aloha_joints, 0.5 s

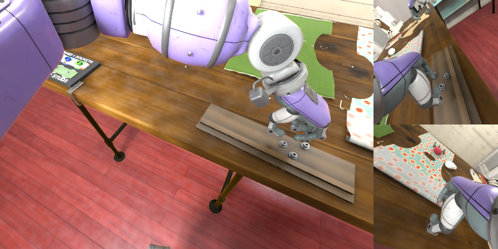R joints 145 128 -94 120 -104 73 -167, 297 -551 81, 0 -1 -100, 93 -36 0, 19, tips 17 23 106, 17 71 108, 6 43 74, -10 40 66. L joints 128 11 -102 97 105 -41 -17, 415 -165 31, -1 -4 -100, 11 99 -4, 9, tips 17 -30 106, 18 -64 108, 7 -43 74, -10 -40 66. Torso joints 337. Base. Head 11 55. Camera 182 14 356, 56 11 -82, 20 -98 0
[2.238, 0.191, -1.776, 1.701, 1.831, -0.710, -0.291, 0.09, 0.017, -0.030, 0.106, 0.018, -0.064, 0.108, 0.007, -0.043, 0.074, -0.010, -0.040, 0.066, 2.533, 2.226, -1.641, 2.089, -1.808, 1.269, -2.920, 0.20, 0.017, 0.023, 0.106, 0.017, 0.071, 0.108, 0.006, 0.043, 0.074, -0.010, 0.040, 0.066, 0.337, 0.000, 0.000, 0.000, 0.199, 0.960]

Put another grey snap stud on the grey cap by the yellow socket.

[2.207, 0.174, -1.782, 1.679, 1.817, -0.703, -0.314, 0.10, 0.018, -0.030, 0.107, 0.017, -0.063, 0.108, 0.007, -0.044, 0.074, -0.010, -0.041, 0.066, 2.534, 2.227, -1.641, 2.089, -1.807, 1.269, -2.921, 0.20, 0.017, 0.023, 0.107, 0.016, 0.071, 0.108, 0.006, 0.043, 0.075, -0.010, 0.040, 0.065, 0.337, 0.000, 0.000, 0.000, 0.200, 0.960]
